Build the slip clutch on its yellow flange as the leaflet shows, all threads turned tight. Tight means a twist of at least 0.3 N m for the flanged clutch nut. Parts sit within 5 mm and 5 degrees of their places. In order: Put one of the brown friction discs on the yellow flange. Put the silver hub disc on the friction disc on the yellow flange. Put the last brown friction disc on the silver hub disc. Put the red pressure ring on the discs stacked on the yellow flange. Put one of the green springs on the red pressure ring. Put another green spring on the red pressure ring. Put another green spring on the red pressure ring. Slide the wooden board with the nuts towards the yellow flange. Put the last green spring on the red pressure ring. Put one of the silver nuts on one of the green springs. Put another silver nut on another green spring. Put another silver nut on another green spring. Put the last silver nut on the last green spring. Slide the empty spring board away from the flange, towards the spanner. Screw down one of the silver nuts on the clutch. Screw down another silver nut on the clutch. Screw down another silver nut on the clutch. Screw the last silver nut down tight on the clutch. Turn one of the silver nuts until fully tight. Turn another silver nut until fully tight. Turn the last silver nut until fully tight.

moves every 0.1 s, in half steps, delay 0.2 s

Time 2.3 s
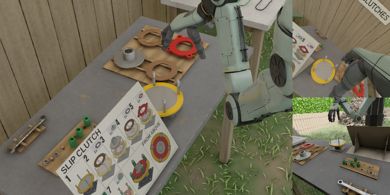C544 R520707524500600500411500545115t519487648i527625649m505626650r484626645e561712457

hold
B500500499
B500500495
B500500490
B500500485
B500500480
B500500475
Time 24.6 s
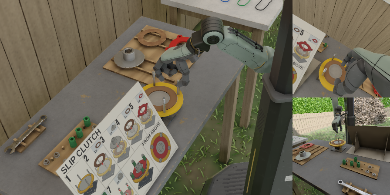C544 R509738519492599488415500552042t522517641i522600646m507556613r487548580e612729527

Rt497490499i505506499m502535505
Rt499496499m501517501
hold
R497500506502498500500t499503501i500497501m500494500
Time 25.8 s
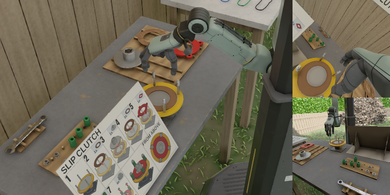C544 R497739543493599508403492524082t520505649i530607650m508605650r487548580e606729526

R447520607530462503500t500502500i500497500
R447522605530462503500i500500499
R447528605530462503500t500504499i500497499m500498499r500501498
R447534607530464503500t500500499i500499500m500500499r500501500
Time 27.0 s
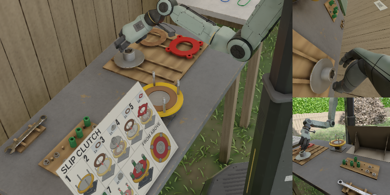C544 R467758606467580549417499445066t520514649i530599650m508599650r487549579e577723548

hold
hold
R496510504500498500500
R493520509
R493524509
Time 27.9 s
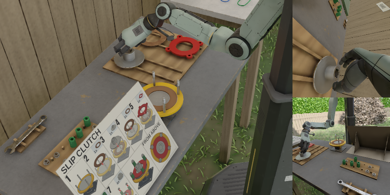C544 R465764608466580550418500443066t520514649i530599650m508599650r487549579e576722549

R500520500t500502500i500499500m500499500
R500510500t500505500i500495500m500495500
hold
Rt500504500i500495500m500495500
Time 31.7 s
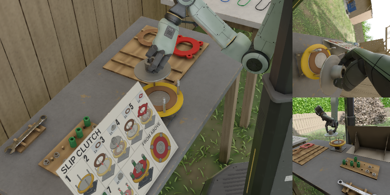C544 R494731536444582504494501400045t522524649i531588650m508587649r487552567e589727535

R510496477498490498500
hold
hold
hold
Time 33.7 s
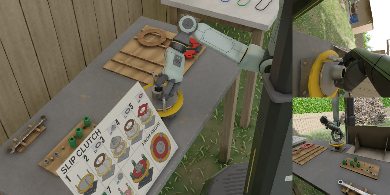C544 R498754525441580495508500400045t520524648i531588650m508587650r487552567e602729528

Rt501500500i500499500m500499500
Rt500499500i500501500m500501500
hold
Rt500501500i500501500m500501500
Rt500500499
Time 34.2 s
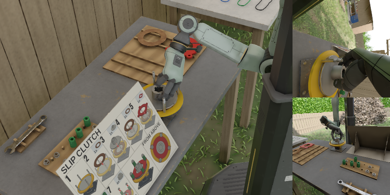C544 R498754525440580495508500400048t520521649i531589650m508588650r487552567e602729528

Rt500496500i500505500m500505500r500500501
Rt499492499i499509499m500509499r500498505
Rt499491500i499510499m500513499r500499506
Rt499495500i500505500m499513499r500499506
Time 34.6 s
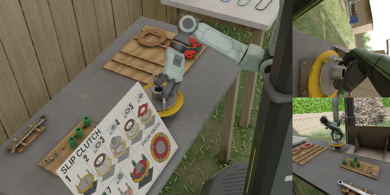C544 R498754526440580495508500400053t520519648i531593650m508591650r487552568e602729528

Rt500499501i500500501m499511500r500499506
Rt500501500m499510500r500498505
R501490494t500502500i500498500r500498505
R501474494
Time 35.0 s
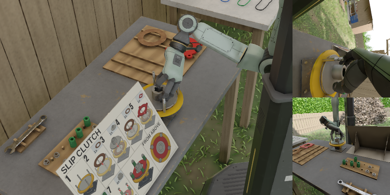C544 R498754526440580495508500400067t519513649i530599650m508598649r487550576e602729528

R501454494m499508500
R502438496m500504500
R500434498m501496500
R498444500m501492500
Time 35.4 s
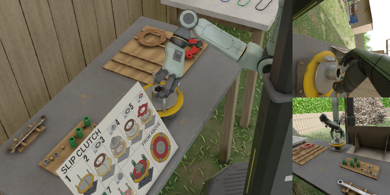C544 R498747525440580495508500400069t519514648i530598650m507606649r487548580e601729529

R500464502m500492500
R500484500
R500498500
hold
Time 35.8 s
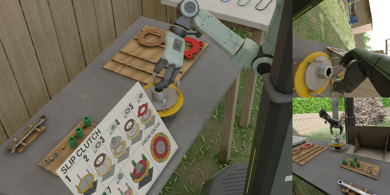C544 R498737525440580495508500400065t519515648i530598650m508599649r487548580e596729531

R500500500
Rt500498501i500503500
Rt500484501i500519497m500510500r500500507
Rt498465495i499537490m500528495r498511531
Rt499454486i497544483m498546485r496554554
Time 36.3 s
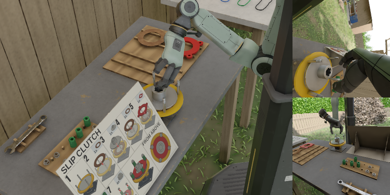C544 R498737525441580495508500400067t519513649i531599650m508598649r487548580e596729531

Rt500460480i497537481m498542482r495597538
Rt500474481i498523485m498526486r499596510
Rt500488488m499515489
Rt501495494r502521490
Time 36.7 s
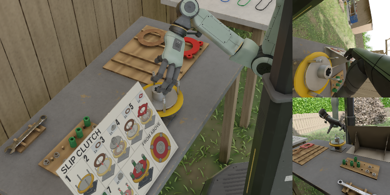C544 R498737525441580495508500400115t519464635i528648632m506645635r482617636e596729531

Ri500502498r501506496
R501500508500504498500t501504502i500496504m500495505r500497504
R498502522498512498500t500507506i500492507m500490509r500493508
R495504541494520497500t500510510i500489510m500488511r500489510
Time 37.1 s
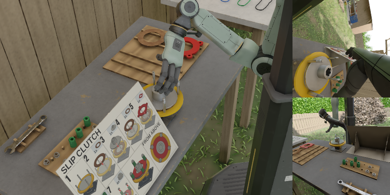C544 R498737526441580495508500400115t519456626i528655626m505655627r484656623e596729531

R495506559489528493500t500511509i500489509m500495504
R492508575489536493500t500504504i500495504m500496504r500494504
R491510587489544491500t500502501i500496503m500497503r500496503
R492510593487548491500
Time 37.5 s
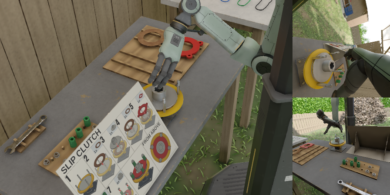C544 R497738536444583501490494401115t519468636i527643637m506644637r484645633e596729532

R490510595485548491500t500501500
R490510597487548489500t500502501
R490512597487548489500
R488512599487548491500t501504503i500496502m500498501
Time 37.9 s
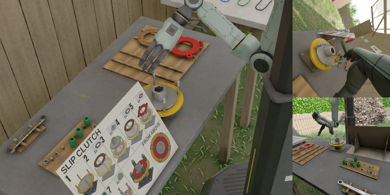C544 R496740557452587510455485412115t518469637i527641639m506641640r484642635e596729534

R488514599487548491500t500501501i500500501m499500500
R488516599487548489500t500501500i500501500
R489520601487548489500m500501499
R489522603487548489500
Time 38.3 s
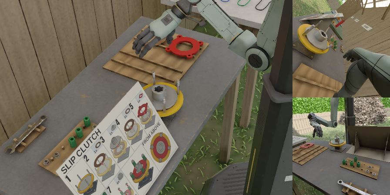C544 R495744580464592515426481436115t519472639i527639640m505641640r484642635e593728539

R489526603487548491500
R489526603489548491500
R489528605489548489500
R487530607487548489500
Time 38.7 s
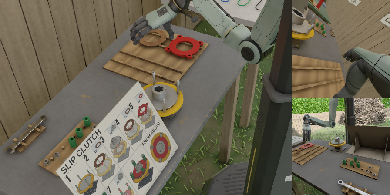C544 R493749603477596514407482469115t519472638i527641639m505641640r484642635e588726547

R487532607487548491500
R489532605489548491500
R489532605489548489500
R490532595489544491500
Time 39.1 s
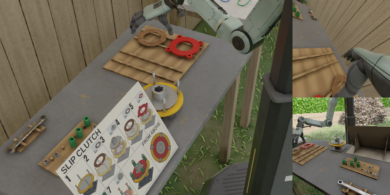C544 R491756626489599509401489507115t519472638i527641639m505641640r484642635e582721557

R491530579491538493500
R493532555494530495500
R496532526498520496500
R499524508500512498500
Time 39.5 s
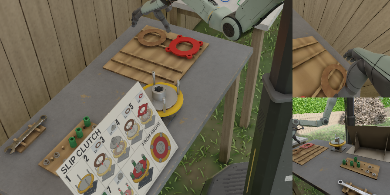C544 R490764645498600501407498538115t519472638i527641639m505641640r484642635e574714569

R498510500
hold
hold
hold
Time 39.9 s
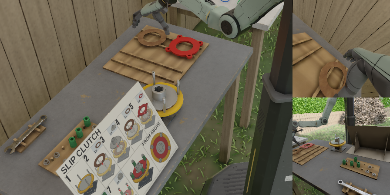C544 R490768647499600500411499545115t519472638i527641639m505641640r484642635e573713570

R500514500
R500528502500500498500
R500538502
R498542500
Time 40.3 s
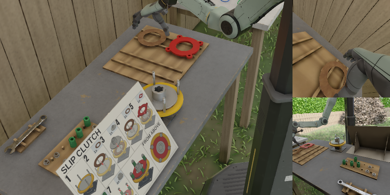C544 R490770647500600500411500545115t519472638i527641639m505641640r484642635e573713570

R500538498
R500524500t500501501i500497501m500499501r500499501
R500512500t500505504i500494504m500495504r500496504
Rt500508506i500491506m500492506r500492506
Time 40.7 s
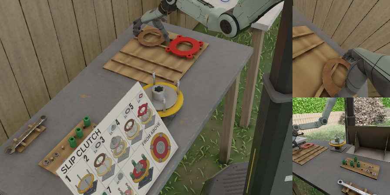C544 R490779647500600500411500545115t519472638i527641639m505641640r484642635e572712571

Rt500510506i500489507m500489507r500490507
Rt500509505i500493504m500490506r500494504
Rt501495496i500500499m500498501r500494503
Rt501501499i500497501r500495502
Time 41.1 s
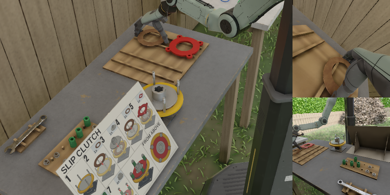C544 R490779648500600500411500545115t519478643i527633645m505633646r484633642e572712571

Rt500507501i500494502m500498499
Rt500513503i500491503m500495500
Rt500511503
Rt500510503i500488505m500493502r500498501
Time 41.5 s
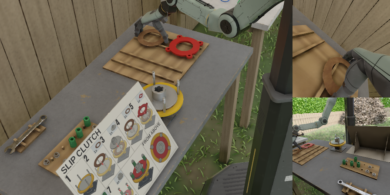C544 R490779647500600501411500545115t520478642i527632645m505633646r484628644e572712571

R500500500m500492502
Rt498508502i499486505r500497501
R500498500
R502480498
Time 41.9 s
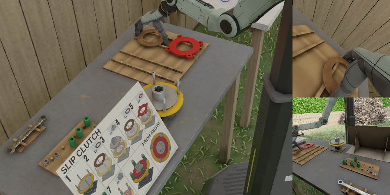C544 R490779647500600500411500545115t521480644i527633646m505632646r484628645e572712571

R501460494
R500448476
R502444454
R504444429
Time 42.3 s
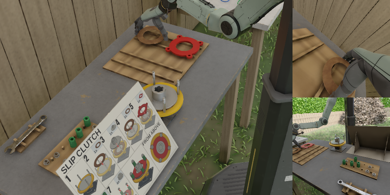C544 R490773646500600500411500545115t521480643i527632646m505632647r484627645e573713570

R507446415t497509502i500488504
R506446403
R507442397
R507440393498498500500
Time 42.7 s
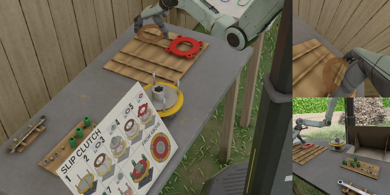C544 R491761630500600501411499545115t520480644i527632646m505632647r484627645e577719560

R507444391t497508501m501493501
R507450391
R506454387
R506462383
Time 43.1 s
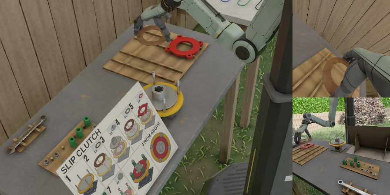C544 R492748606499600501410499544115t520480643i528632646m505632647r484627645e583724547

R508468381
R508476379
R506482379
R506490379
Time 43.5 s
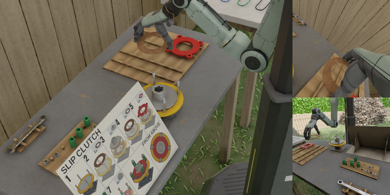C544 R494740581499600501410499544115t519480643i528632646m505632646r484627645e588727537

R507496377
R507502377
R508506379
R508508387
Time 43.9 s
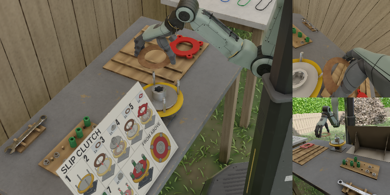C544 R495738554499600501410499544115t519480643i528632646m505632646r484627645e594729529

R505508397498498500500
R505506419t499507502i498488504m501493502r500497501
R503504444
R501502470
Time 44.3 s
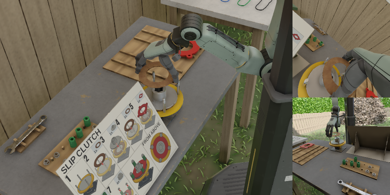C544 R496740530499600501410499544115t519480643i528632646m505632646r484627645e598729526

Ri499489503r500496501
R500500500
hold
hold
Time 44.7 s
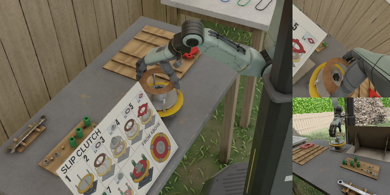C544 R497740524499600501410499544115t520479643i527631646m505631647r484626645e598729525

R500508502496500502500
R501518506492500505500
R501528506492500503500
R500538502
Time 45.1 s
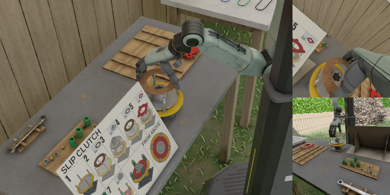C544 R496742524498600499410499544115t520479643i527631646m505631647r484626645e599729525

R500544500
R500548500
R502546500
R502542500m500494501r501498501
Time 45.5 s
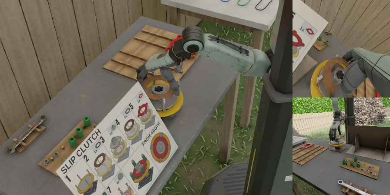C544 R496750525498600496410500544115t520479643i527631646m505631647r484626645e604729526

R500532500
R500524500
R500512500
hold
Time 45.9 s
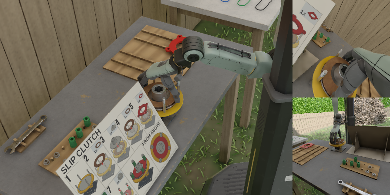C544 R496759525498600496410500544115t520479643i527631646m505631647r484626646e608729526

R500502500
R500502500498500500500
hold
Rt497507501i499491503m500495501r501498500
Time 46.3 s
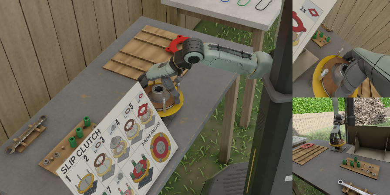C544 R496760525497600496410499544115t520479643i527631646m505631647r484626646e609729526

Rt499503500i500496501m500498500r500499500
Rt500499500i500501500m500501500r500501500
Rt500499500
Rt500499500i500501500m500501500r500501500
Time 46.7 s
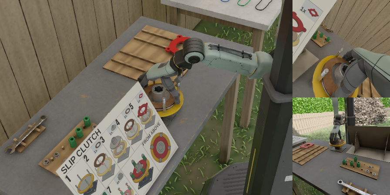C544 R496760525497600496410499544115t519478642i527632646m505631647r484626645e609729526

Rt500500499i500500499m500501499r500501499
Rt499498498i500502498m500502498r500503498
Rt506494495i500507494m500508494r500507495
Rt502492495i500508494m500510493r500509494
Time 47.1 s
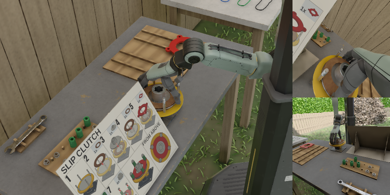C544 R496760525497600496410499544115t520476642i527633645m505633646r484627645e609729526

Rt498497497i500506496m500507495r500509494
R500498500t496501500i500502499m500502499r500508495
R500488500
R500476500
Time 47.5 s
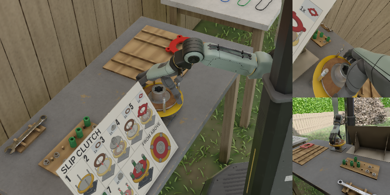C544 R496760525497600495410499544115t520470637i527641639m505642640r484637638e609729526

R500462500
R500450500
R500440500
R500434500
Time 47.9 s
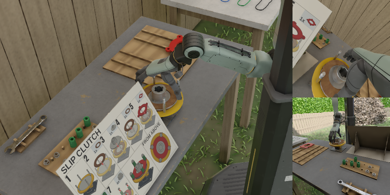C544 R496754525497600495410499544115t519472638i527640639m505641640r484641636e607729526

R500442500
R500458500
R500478500
hold
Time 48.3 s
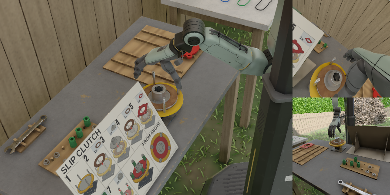C544 R496741525497600495410499544115t519472638i527640640m505641640r484641636e601729526

hold
R506504520t500499499i500501499m500501499r500501499
R512510543502500500500
R520516569
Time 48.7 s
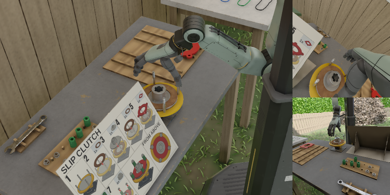C544 R497739525497600495410499544115t519472638i527640639m505641640r484641636e599729525

R527522586t500499500
R530524598502500500500
R533524604
R531524604
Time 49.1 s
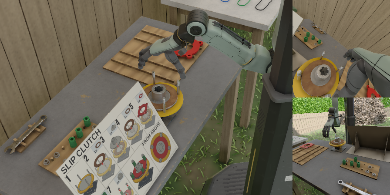C544 R502743541497600496410500544115t519471638i527641639m505642640r484642635e605729526

R531526604504502502500
R531526604
R533526604504502500500
R533526606
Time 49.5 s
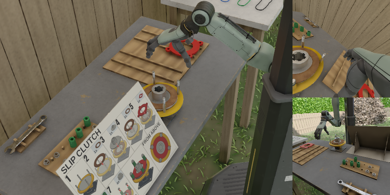C544 R509749565497600497410499544115t519471638i527641639m505642640r484642635e610729525

R533526608
R532526610504500498500
R532526610
R533526608504502500500
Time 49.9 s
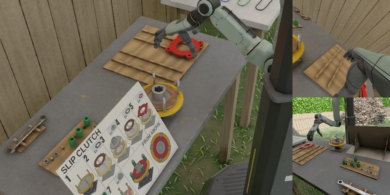C544 R517754588497600498410498544115t519471638i527641639m505642640r484642635e607729526

R533526608
R531526600504502500500
R526528590
R517532563
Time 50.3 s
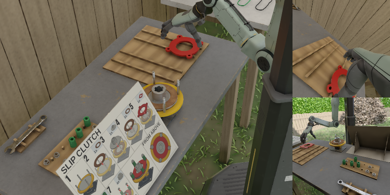C544 R524760612497600499410498544115t519471638i527641639m505642640r484642635e602729534

R509534531
R503526508504500500500
hold
hold
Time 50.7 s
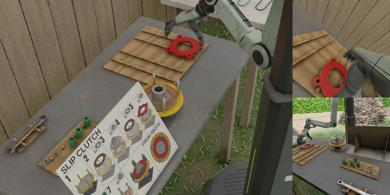C544 R528768624497600500411497545115t519471638i527641639m505642640r484642635e599728541

R500500500
hold
hold
R500514500
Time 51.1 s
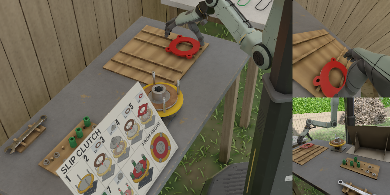C544 R528768624497600502411497545115t519471638i527641639m505642640r484642635e599728540

R500530500498502498500
R500538500
R500538502
R504534498
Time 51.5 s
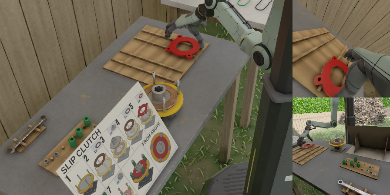C544 R528772624498600501411498545115t519471638i527641639m505642639r484642635e599728540

R509526493
R515514491
R521504488
R523500486
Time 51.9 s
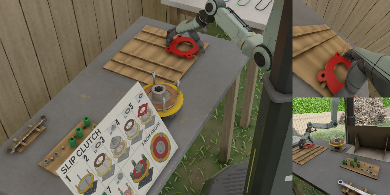C544 R529779623498600500411498545115t519471638i527641639m505642639r484642635e600728539

R523500486m501497501
R515500491i500498501m501496501
hold
Rm501495502
